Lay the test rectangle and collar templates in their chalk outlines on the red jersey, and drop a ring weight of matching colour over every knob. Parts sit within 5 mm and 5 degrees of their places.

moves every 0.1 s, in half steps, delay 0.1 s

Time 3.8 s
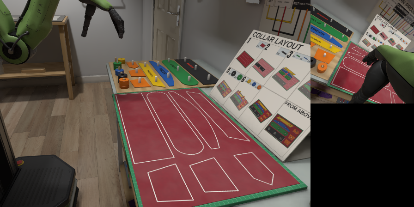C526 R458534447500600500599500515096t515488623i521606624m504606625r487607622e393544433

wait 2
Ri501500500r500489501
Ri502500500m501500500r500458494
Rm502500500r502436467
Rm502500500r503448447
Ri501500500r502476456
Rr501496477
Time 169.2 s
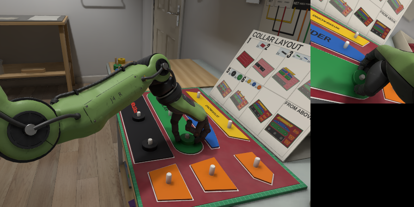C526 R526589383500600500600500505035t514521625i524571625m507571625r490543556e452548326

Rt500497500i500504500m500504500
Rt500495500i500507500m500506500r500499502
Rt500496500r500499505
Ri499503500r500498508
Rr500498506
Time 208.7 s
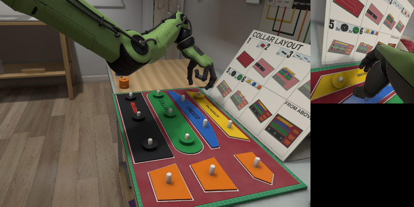C526 R543575447500600501587500451048t515516625i524578626m507579626r490540566e485535394

hold
hold
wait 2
R498500501
R498502501
hold
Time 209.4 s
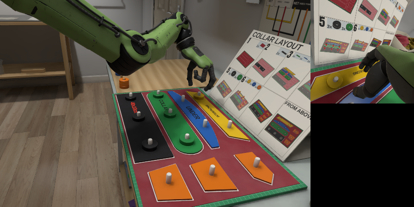C526 R542575445500600500584500445048t515516625i524578626m507579626r490540566e485535394

hold
hold
B501500503
B505500512
B511500525
R498500504 B516501539
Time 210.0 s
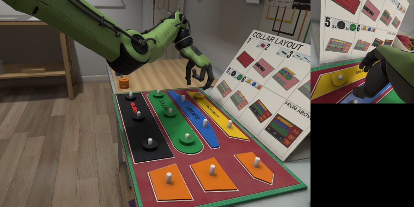C526 R540575449500600500585500447048t515516625i524578626m507579626r490540566e484535396

R498500507 B521501550
B525501559
R498500501 B528502565
R498500501 B530502572
B532502575
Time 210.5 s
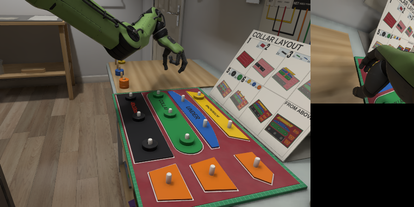C526 R518575496499600500594501467048t515516625i524578626m507579626r490540566e476535428

B532502575
B531502574
B529502570
B526502563
B523501555
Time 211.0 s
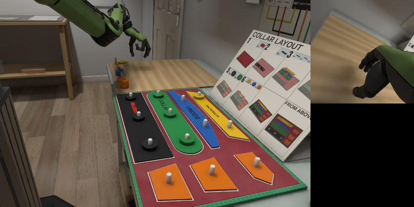C526 R477575546499600500600501494048t515516625i524578626m507579626r490540566e455535470

B519501543
R502498498 B514501532
B508501520
R502498498
R504498498
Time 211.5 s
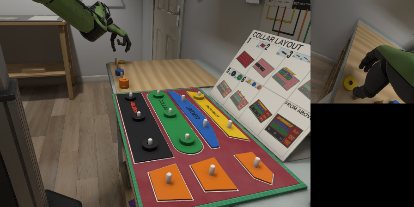C526 R454575565500600499600500506048t515516625i524578626m507579626r490540566e439535489

hold
hold
hold
R500516504500496500500 B500500500
R504532506500490500500
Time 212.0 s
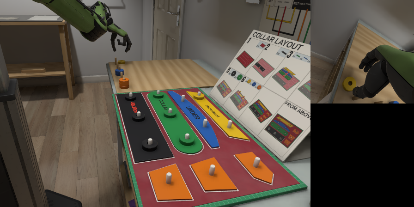C526 R455575564500600500600500506048t515516625i524578626m507579626r490540566e439535489

R504542502500488500500
R500544502500486500500
R498546500500486500500
R498544500500486500500
R500536500500488500500
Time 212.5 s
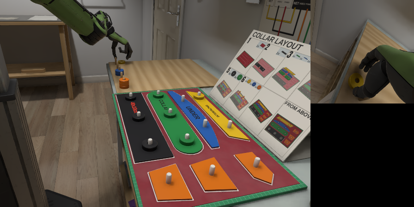C526 R455587565500600499598500518048t515516625i524578626m507579626r490540566e438538486

R500524500502492500500
R500512500502496500500
hold
hold
Rt500505500i500495500m500495500
hold
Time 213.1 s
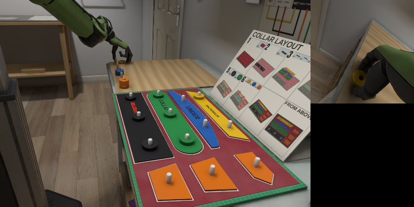C526 R455591565500600500597500523048t515516625i524578626m507578625r490540566e438540484

Rt500505500i500495500m500495500
Rt500505500i500494500m500495500
Rt500505500i500494500m500495500
Rt500505500i500494500m500495500
Rt501501500m499500500
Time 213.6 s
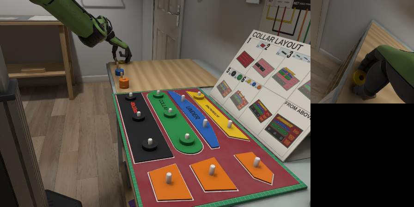C526 R455591565500600500597500523037t514519625i524571626m507572626r490540566e438540485

Rt501506499m500498499
Rt501511498i499496499m500496499r500501498
Rt501514497i499495498m500494498r500500497
R500492500498504500500i499494498
R500472500498510500500t501514497i499493498m500493498r500500497
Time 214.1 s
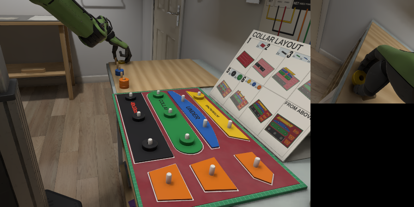C526 R455591565500600500597500523034t515521625i524570626m506571625r490540564e438540484

R500440502500516500500t501511498m500494498r500500497
R498412502500522500500t501509498i499494499
R496416510500510500500t501511498r500500497
R493448524500486500500t501512498
R489478536500468500500t501514498i499493499m500494499r500501497
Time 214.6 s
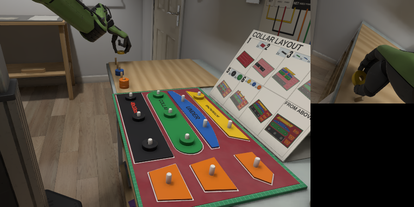C526 R455576566500600500599500512034t515521624i524569625m506570625r490540560e439535489

R488492545500462500500
R486500549500462500500m500493498
R486506549500462500500t501513497r500501499
R486512545502466500500
R487514537502474500500
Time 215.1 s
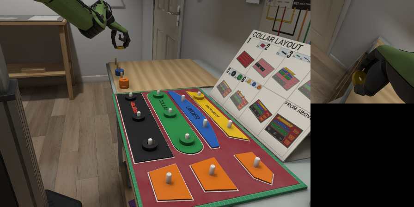C526 R452574578500600499590501543034t515521625i524569626m507570626r490541557e436533493

R493510522502484500500r499501499
R496502510
hold
R500498500500500500500
hold
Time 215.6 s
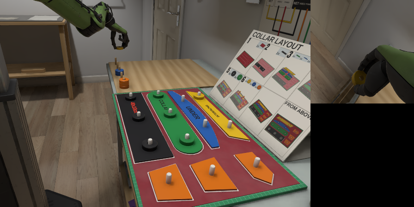C526 R450576583500600500584500555034t515521624i524569626m507570625r489543556e433532495

hold
B498500497
B493500489
B485500478
R504498496 B476501466
B469501456
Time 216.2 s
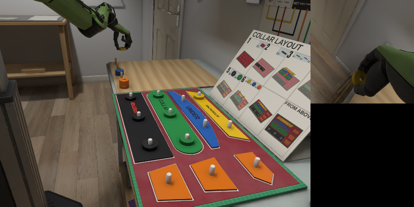C526 R457576578500600499586500552034t515521624i524569626m507570625r489543556e438532490

R504496496 B463502447
R500496498 B457502440
B452503432
R501496496 B449503427
B447504423
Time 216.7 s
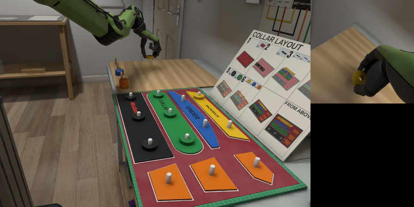C526 R500576537500600499594500533034t515521624i524569626m507570625r489543556e462532455

B446504422
R497498499 B446504422
B448504426
B450503429
B455503435
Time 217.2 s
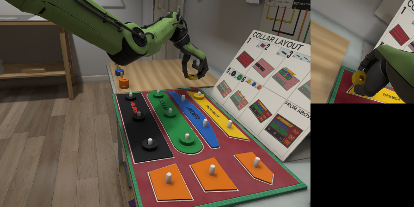C526 R544576465500600500600500504033t515521624i524569626m507570625r489543556e484532398

R497498502 B460503442
B466502451
B473501463
R497498503 B481501473
R497500506 B488501482
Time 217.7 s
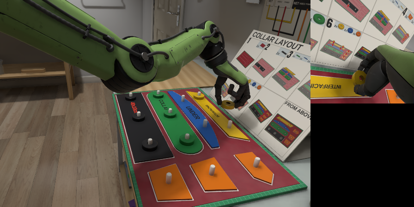C526 R561576410500600500599500484033t514521624i524569626m507570625r489543556e488532357

R497500506
hold
hold
hold
hold
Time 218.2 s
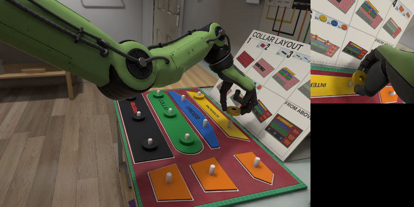C526 R562576403500600500598500481033t514521624i524569626m507570625r489543556e488532351

R500498497
hold
hold
hold
R497508506500494500500
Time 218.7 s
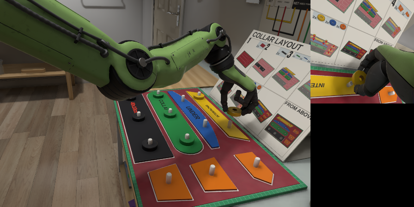C526 R562576402500600500598500481033t514521624i524569626m507570625r489543556e488532350

R496520510500490500500
R495532509499488499500
R496536507499490499500
R497540503500492500500
R499538501500492500500
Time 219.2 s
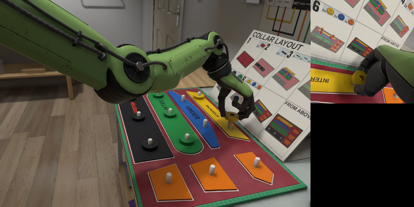C526 R561582404500600499599500488033t514521624i524569626m507570625r489543556e487534351

R499530501500494500500
R499520501500496500500
hold
hold
hold
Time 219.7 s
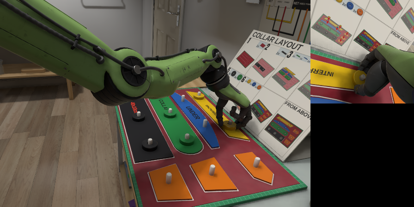C526 R561589404500600499600500493033t514521624i524569626m507570625r489543556e486535351

hold
R500500500t500510499i500495499m500495499
Rt500503500i500498500m500498500
Rt500499500i500501500m500501500
Rt500498500i499502500m500502500
Rt500497500i499504500m500503500
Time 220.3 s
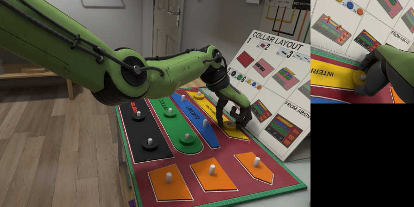C526 R561589404500600499600500493036t514519625i524570626m507571626r489543556e486535351

Rt500496500i500505500m500504500
Rt501495500i500508500m500506500r500498504
Rt501498499r501497506
Ri500503499r501498508
hold
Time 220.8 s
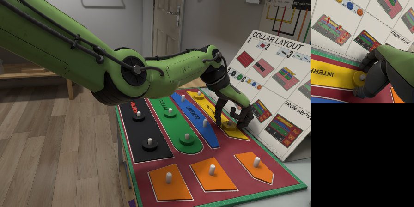C526 R561589404500600499600500493048t515515624i523578626m507578626r490540560e486535351

R500496500r500500504
R500480500500504500500
R497460503500506500500
R481440515r500500501
R461432526500498500500
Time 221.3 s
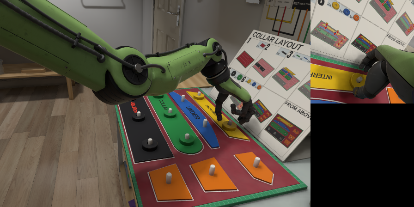C526 R561584404500600499600500491048t515515624i524578625m507578626r490540565e486535351

R437448543500486500500
R419472556500474500500
R412490563500466500500
R414496564501464501500
R415498563500464503500
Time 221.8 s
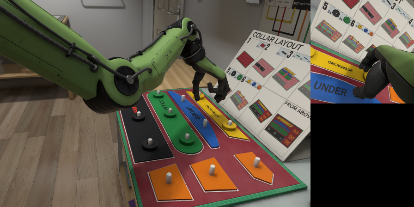C526 R542574417501600500599499511048t515515624i524578625m507578626r490540566e482540351

R417498562499462501500
R420500561500462500500
R420502561501462501500
R418502560501462501500
R418502560501462501500
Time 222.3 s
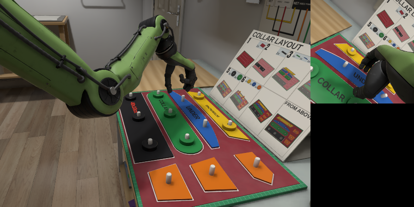C526 R520574433500600500590500544048t515515624i524578625m507578626r490540566e472546356

R418502560500462500500
R417502562500462500500
R417504562500464500500
R418506560501466501500
R431506550500470500500
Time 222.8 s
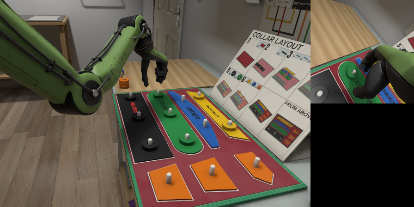C526 R499574449500600500569500572048t515515624i524578625m507578626r490540566e460550365

R446504537500478500500
R469502521501488501500
hold
hold
hold
R500500500500500500500 B504500504
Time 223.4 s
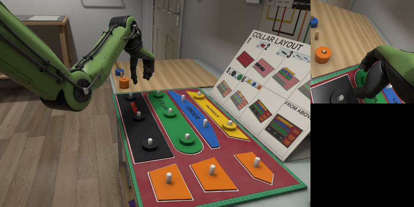C526 R489575456500600500559500581048t515515624i524578625m507578626r490540566e453550370

B515500515
B530501527
R499506510 B544501534
B553501539
B556501544
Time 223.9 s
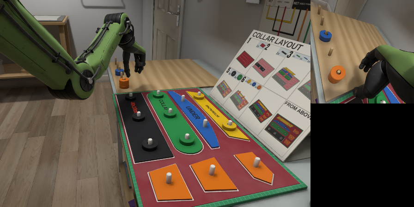C526 R479575477500600500551500586048t515515624i524578625m507578626r490540566e451550388

B552501543
B544500537
B531499526
B515499512
R503494493
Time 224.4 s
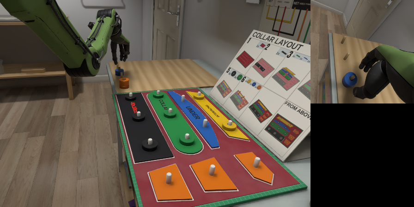C526 R459576517500600500537500593048t515515624i524578625m507578626r490540566e446550424

hold
hold
hold
R498504504
hold
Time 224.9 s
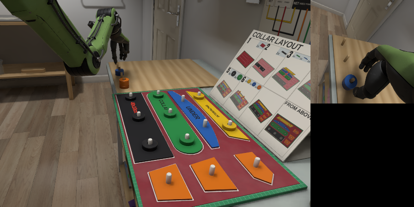C526 R460575516500600500537500593048t515515624i524578625m507578626r490540566e446550424

hold
hold
hold
R499520506 B500500500
R499538510500498500500
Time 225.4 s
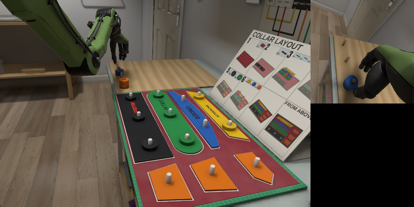C526 R459575517500600500536500593048t515515624i524578625m507578626r490540566e446550424

R500550507
R499550503500498500500
R500542500500498500500
R502528499
R502514499
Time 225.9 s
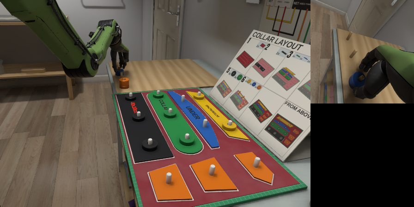C526 R459587518500600500535500594048t515515624i524578625m507578626r490540566e445552423

R500504500
hold
hold
Rt500505500i500495500m500494499
hold
Rm500494499
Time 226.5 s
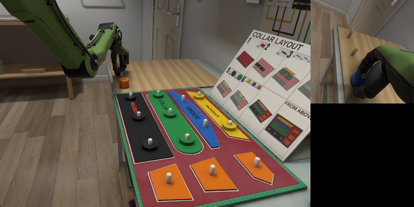C526 R459589518500600500535500594043t515517624i524576625m507576625r490540566e445552423

Rt500504500i500496500m500495500
Rt500498500i500496500
Rm500501500
Ri500496500
Ri500496500
Ri500499500
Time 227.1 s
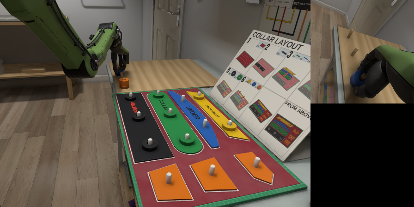C526 R459588518500600500535500594039t515517624i524570625m507573625r490540566e445552423

Rt500505500m499497500
Rt501509499i500498499m499495499r500500497
Rt501507499m500496499
R500490500i499496499m500497499r500500497
R500476500t500506499i499495499m500497499r500500497
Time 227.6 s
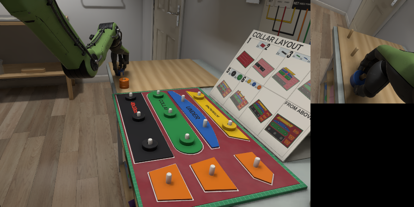C526 R459588518500600500535500594035t515520624i524570625m506571625r490540564e445552423

R500452500t500507499r500500497
R500428500500502500500
R508424486500508500500t500508499i500495499m500497499r500500497
R522442460500514500500t501510499i500494499m500496499
R535472438500520500500t501511499i499494499r500501497
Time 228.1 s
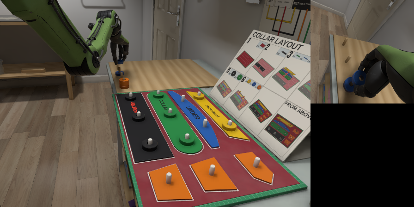C526 R460575517500600500537500593035t515520624i524569625m506570625r490540560e446550425

R540496428500524500500
R535516438498520501500i499493499m500495499
R522526463498512501500r500501499
R511522484
R503512493
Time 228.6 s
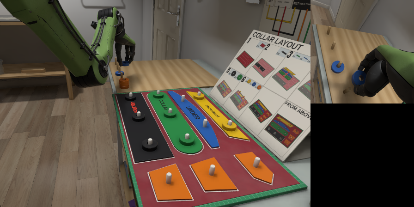C526 R468575502500600500552500585034t515520624i524569625m506570625r490541557e454555413

R501502497500500500500t501511498r500501499
R500498500
hold
B500500497
B500500489
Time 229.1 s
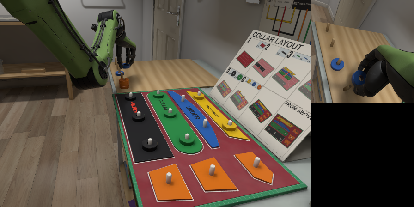C526 R469576501500600500553500585034t515520624i524569626m506570625r490543556e454555412

B500500478
B500500466
R502500499 B500500455
R502500499 B500500445
R500498497 B500500437
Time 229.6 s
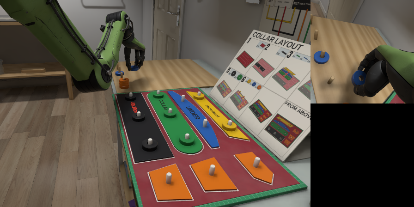C526 R482576493500600500561500580034t515520624i524569626m506570625r490543556e459555405

R500498497 B500500430
R501498499500500500500 B500500426
B500500423
B500500421
B500500421
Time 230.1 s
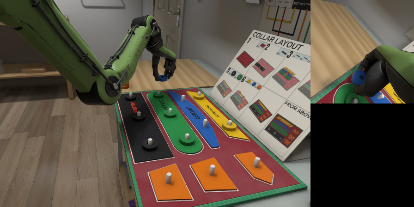C526 R513576463500600500579500561034t515520624i524569626m506570625r490543556e468555384

B500500423
B500500428
B500500434
B500500442
B500500450
